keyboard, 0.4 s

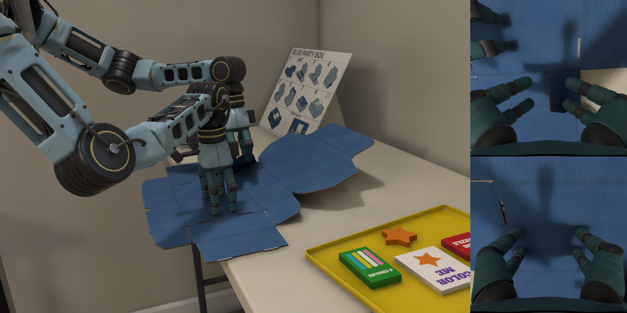R -67 373 886, 0 100 0, -27 0 96, 77, tips 19 -47 131, 19 47 131, -19 47 131, -19 -46 131. L -18 338 1023, 4 99 -14, -14 14 98, 41, tips 19 29 113, 19 -29 113, -19 -29 113, -19 28 113. Base. Camera 389, -3 30 95, 100 9 0

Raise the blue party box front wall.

R> x1 L> a31 r50 w39 k1 q2 l2 x1
